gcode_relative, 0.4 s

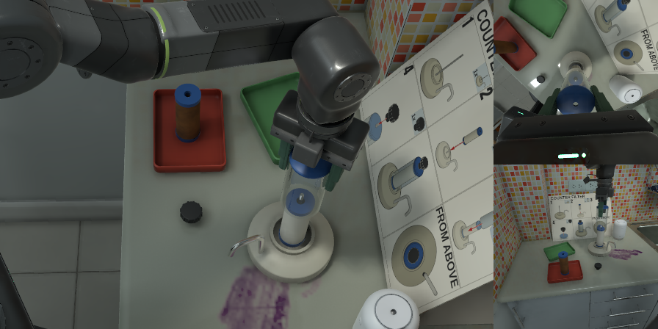R 575 -106 230, -1 0 -100, 54 -84 -1, 58. Camera 181 -508 1122, 31 43 -85, 86 -50 6

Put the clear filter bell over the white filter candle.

G91 G1 X0.2 Y0.6 Z-71.9 A0.0 B0.0 C0.0 S48.1
